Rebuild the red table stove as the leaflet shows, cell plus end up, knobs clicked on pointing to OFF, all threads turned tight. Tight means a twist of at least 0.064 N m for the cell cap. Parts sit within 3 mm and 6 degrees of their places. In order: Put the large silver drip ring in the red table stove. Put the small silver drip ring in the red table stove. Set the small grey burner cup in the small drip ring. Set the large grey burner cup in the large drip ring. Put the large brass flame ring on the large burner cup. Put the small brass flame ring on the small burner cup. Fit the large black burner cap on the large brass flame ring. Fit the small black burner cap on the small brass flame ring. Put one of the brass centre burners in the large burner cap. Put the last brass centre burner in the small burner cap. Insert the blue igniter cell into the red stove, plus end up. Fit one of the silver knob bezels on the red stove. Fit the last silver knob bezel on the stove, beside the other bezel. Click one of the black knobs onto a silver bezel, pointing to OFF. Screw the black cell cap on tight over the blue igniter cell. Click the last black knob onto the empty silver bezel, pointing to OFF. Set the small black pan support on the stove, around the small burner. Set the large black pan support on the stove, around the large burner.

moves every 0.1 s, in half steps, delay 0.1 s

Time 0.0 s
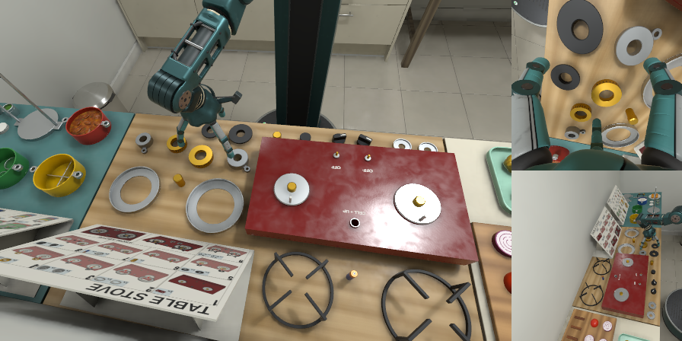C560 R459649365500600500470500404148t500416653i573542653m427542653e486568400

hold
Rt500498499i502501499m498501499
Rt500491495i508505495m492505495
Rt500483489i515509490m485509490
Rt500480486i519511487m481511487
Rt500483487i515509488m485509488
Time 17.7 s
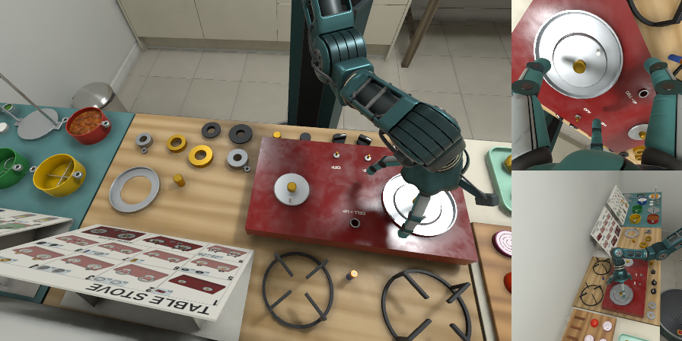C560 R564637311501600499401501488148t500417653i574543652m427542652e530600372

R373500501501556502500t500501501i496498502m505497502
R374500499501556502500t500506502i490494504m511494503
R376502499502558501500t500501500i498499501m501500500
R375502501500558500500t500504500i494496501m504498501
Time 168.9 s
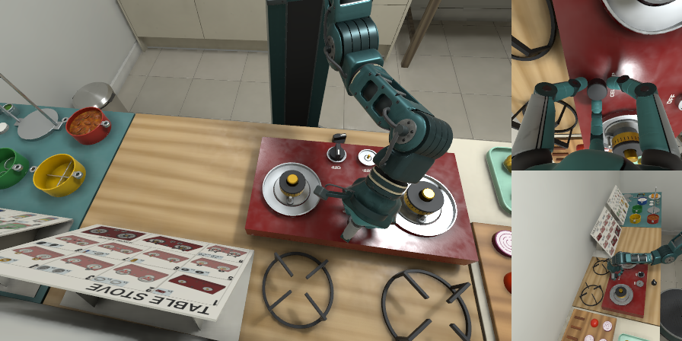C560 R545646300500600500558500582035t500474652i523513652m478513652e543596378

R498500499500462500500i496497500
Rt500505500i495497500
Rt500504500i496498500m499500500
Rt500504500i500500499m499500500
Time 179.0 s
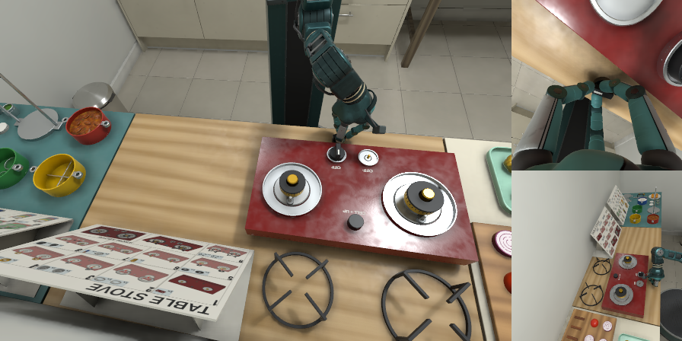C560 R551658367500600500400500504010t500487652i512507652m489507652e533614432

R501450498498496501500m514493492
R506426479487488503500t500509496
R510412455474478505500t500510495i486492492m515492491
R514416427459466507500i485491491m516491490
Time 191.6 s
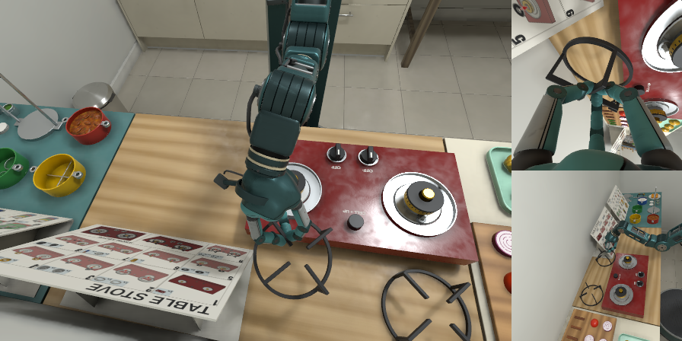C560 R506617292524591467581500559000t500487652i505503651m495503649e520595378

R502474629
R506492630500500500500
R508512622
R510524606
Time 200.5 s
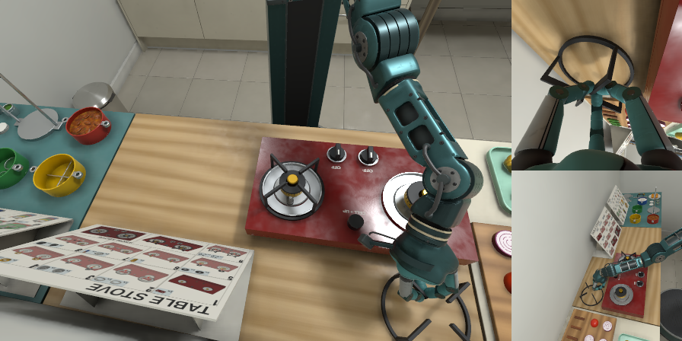C560 R571649266528587459583500556001t500487653i506503649m494504650e552582361

R498478499t500532478i474484477m527483475
R500454500i474484477m527483475
R501424502i475484477m527483475
R502398509i475484477m526483475
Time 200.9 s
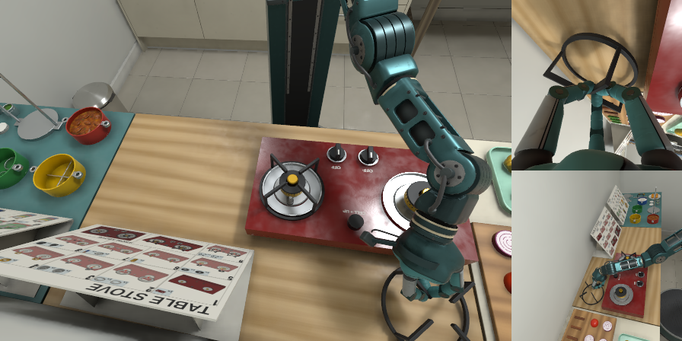C560 R571642266528587459583500556000t500487653i505503649m494503650e552584362

R504386524t500532477i476484477m526482475
R505388543501500498500i476484478m529483473
R509400565i476483478m529483472
R512414584501502498500t500533477i477484479m529483473
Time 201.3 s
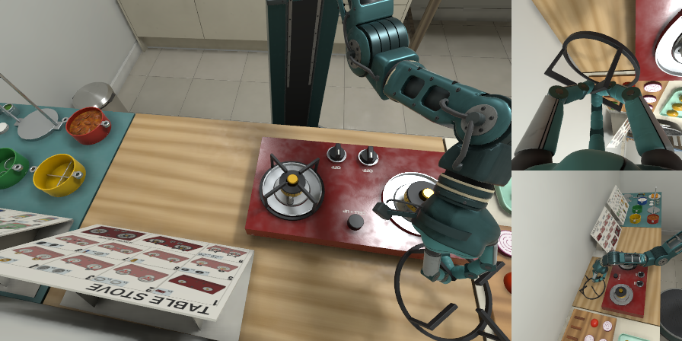C560 R572617275528587459583499556000t500487653i505503649m494503649e552590367

R516442600i477483479
R517466612501500498500i478483480
R518488617501498498500i477483479m529483472
R518504617500496500500i478483480m528483473
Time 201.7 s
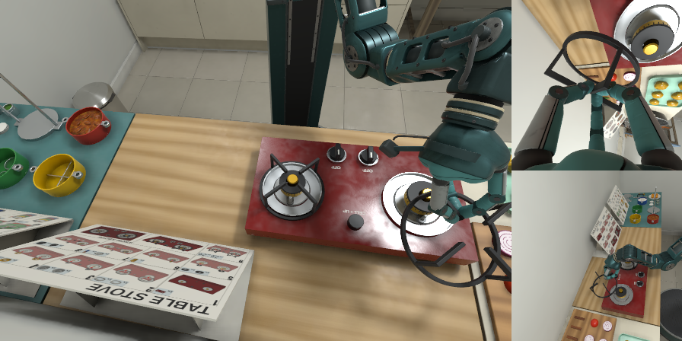C560 R575609295529586459583499555000t500487653i505503649m494503650e554598375

R517524604499494502500i478483480
R514542585499494502500i478482480
R508546548t499533476i479482480
R502542517t499533476i479482480
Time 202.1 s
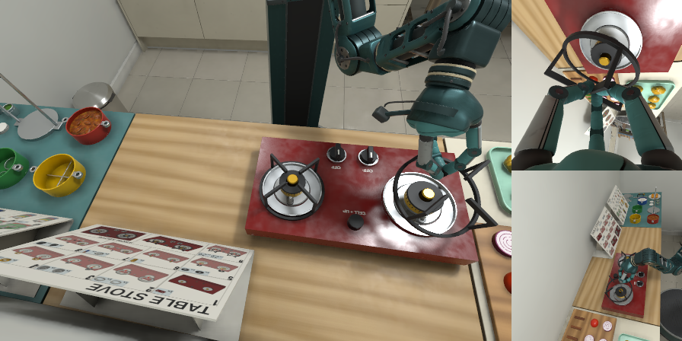C560 R578616315529586459581500558000t500487653i505503649m494503649e553610393

R499524502t499533476i479482481
R500508500t499533476i479482480
Rt499533476i480482481
Rt499533476i480481481
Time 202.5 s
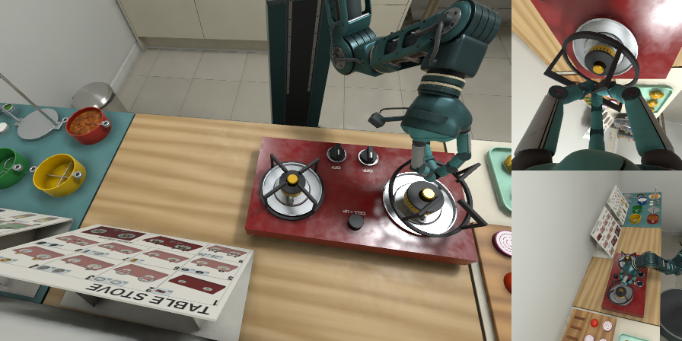C560 R578620315529587460581500558000t500487653i505503649m494503649e552611395

Rt499533476i480481482
Rt499534476i481481482
R498502499t499534476i481481482m528483473
R496510499t499534476i481481482m528482473
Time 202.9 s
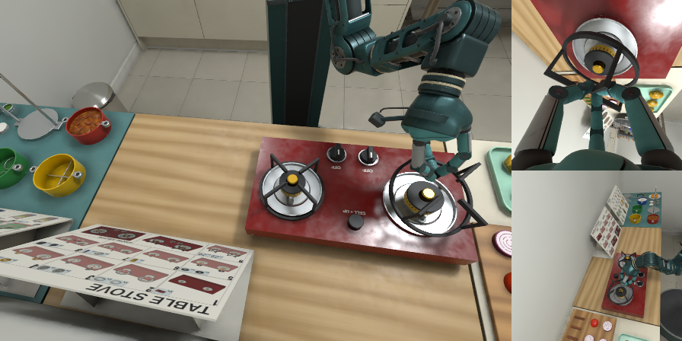C560 R578620315529587460581500558000t500487653i505503649m494503650e552611395

R496516501t499534475i481481482m528482472
R498516501t498534475i482481482m528482472
R498518501t498534476i482481483m528482472
R498520501t498534475i482481483m528481472
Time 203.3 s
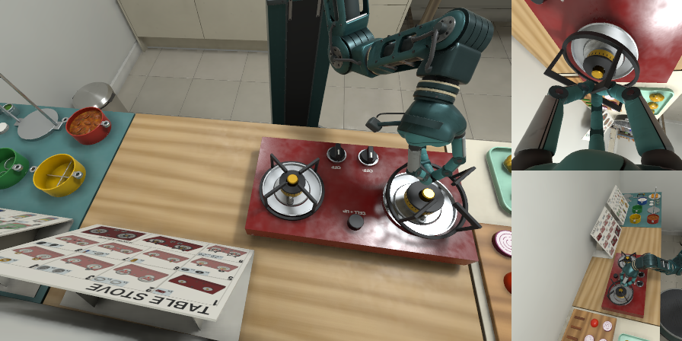C560 R578624315529587460581500558001t500487653i505503649m494503649e551613397

R497520503498500499500t498534475i483481483m528481471
R498516506495500496500t498534475i483481483m528481471
R497516510489500495500t498534475i483481484m528481471
R494516513485500494500t498534475i484481484m528481471
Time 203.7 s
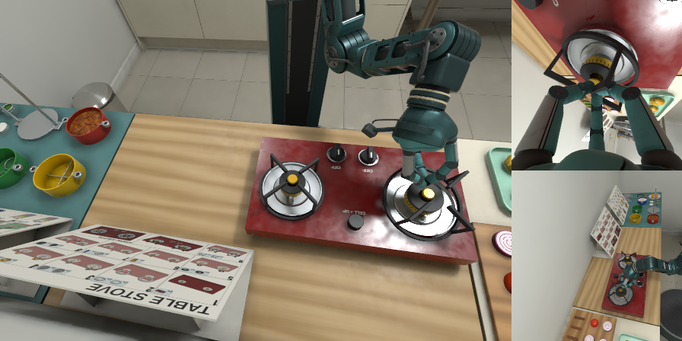C560 R577629316531585456581500558001t500487653i505503649m494503649e548615401

R494516515483500495500t498534475i484481485m528481471
R494516515483500493500t498534475i484481485m528480471
R494518513483500493500t498534475i485481486m528480471
R494518513485500494500t498534475i485481486m528480471
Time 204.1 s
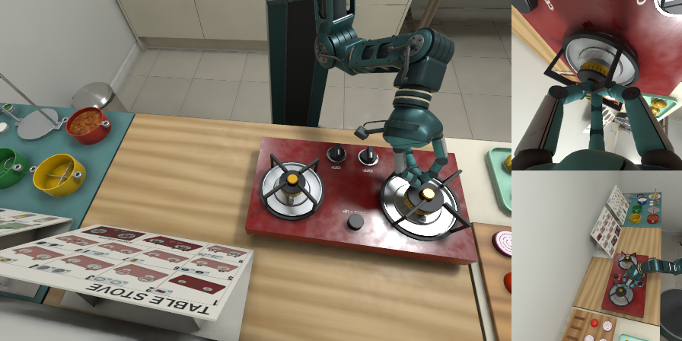C560 R576632318534578448581503558001t500487653i505503649m494503649e545618409

R498512508489500495500t498534475i485481486m528480470
R499504504t498534474i486481486m528480470
Rt498534475i486482487m528479470
Rt498534475i487482487m528479470
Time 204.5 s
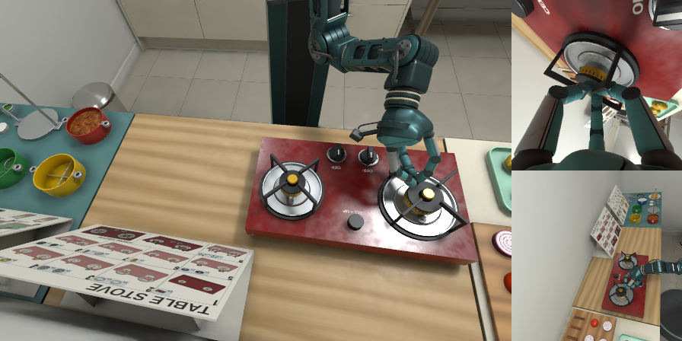C560 R576634320536574443581505558001t500487653i506503649m494503649e541620415

Rt498534475i487482488m528479470
R500502500t499519490i492492495m516488487
Rt500500499i499500500m501500500
R500500500t500499500i501500500m499500500
Rt500499500i501501500m499501500
R498498499t500499499i502501499m499501499
Rt500499499m498501499
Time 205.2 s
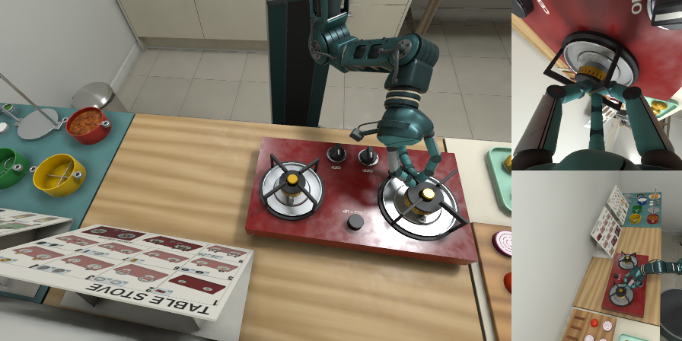C560 R576634320536574443581505558005t500484653i507504650m492504650e541620415

R500498500t500494499i509505501m493504501
R500498500i511506502m490506502
Rt500496500i511506503
Ri505503502m495503502
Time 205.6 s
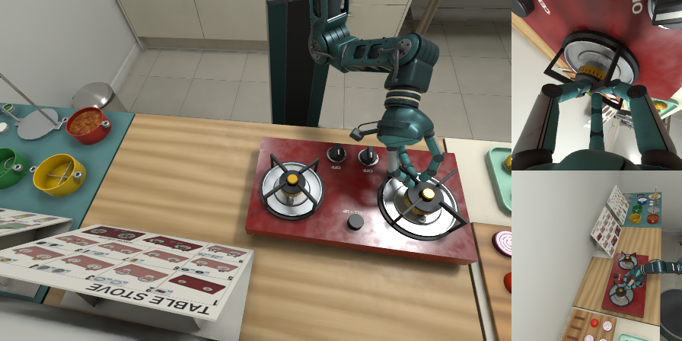C560 R576633320536574443581505558018t500479652i514508650m487508651e541620415

hold
R500486500
R500460500
R498428501501502502500t500495500i505503500m495503500
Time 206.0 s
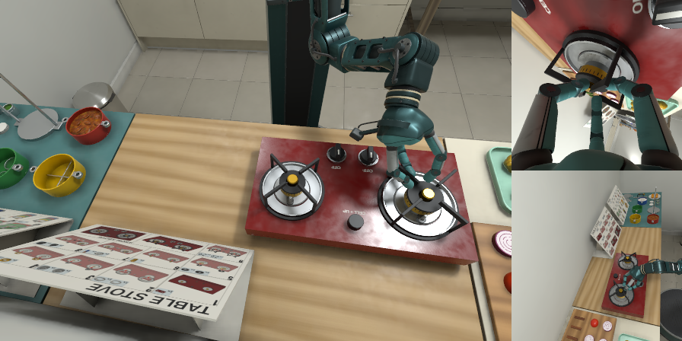C560 R576631320536574443581505558026t500478652i519511652m482511653e542620413

R492402508t500489500i510506500m490506500
R484398527501502502500t500484500i514508500m485508500
R476414556t500482500i516509500m484509500
R477442570t500484500i515509500m485509500
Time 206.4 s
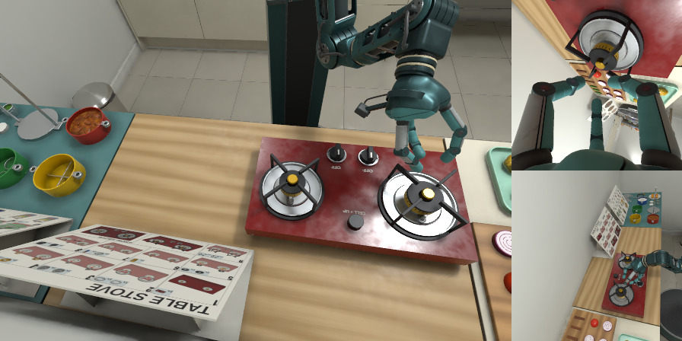C560 R574614322534575443582506557046t500468653i527516652m474515653e546617407

R479472569501498498500
R485492548501496498500
R492500521t500498500
R499502504500500500500
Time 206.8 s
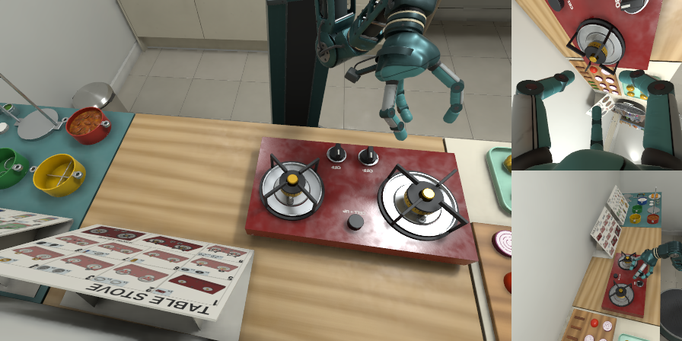C560 R570606336536574443581505558078t500453653i541524652m459524653e545619410

hold
hold
hold
hold
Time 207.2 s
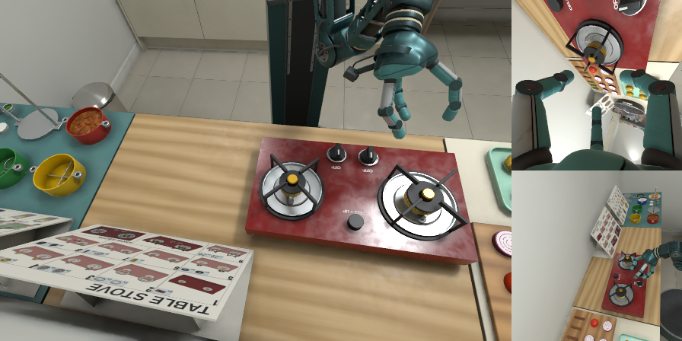C560 R570606336535574443582505558079t500452653i542524652m459524653e545619411

hold
R501500498
hold
hold
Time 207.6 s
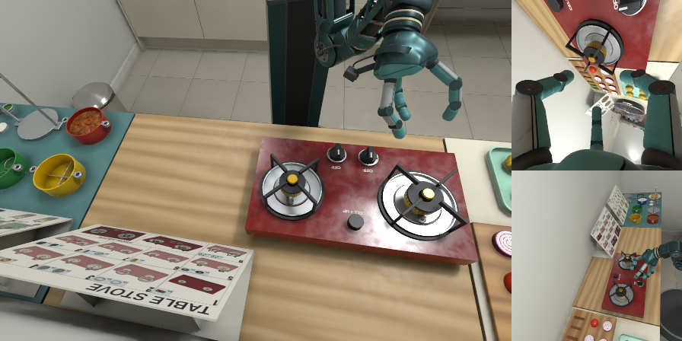C560 R570606336535574443582505558079t500452653i542524652m459524653e545619411

hold
hold
hold
hold
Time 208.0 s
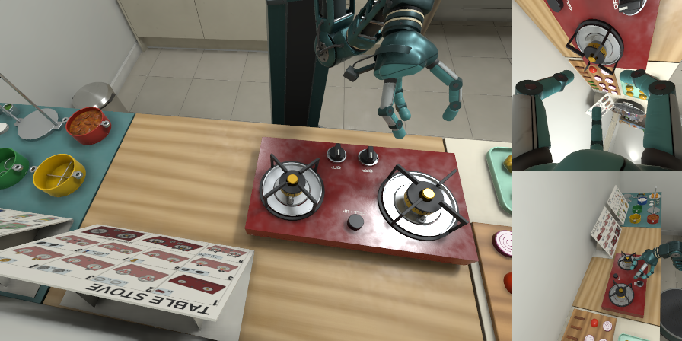C560 R570606336535574443582505558079t500452653i542524652m459524653e545619410

hold
hold
hold
hold
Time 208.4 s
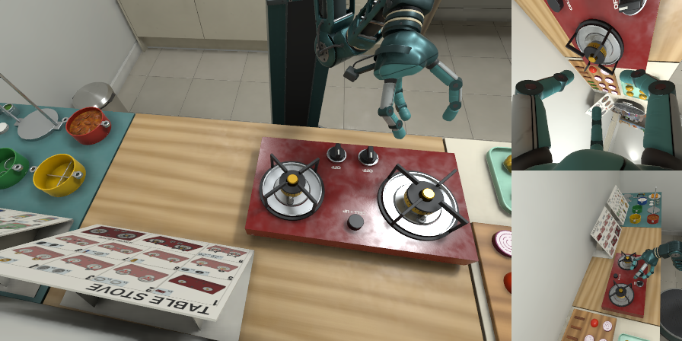C560 R570606336535574443582505558079t500452653i542524652m459524653e545619410

done
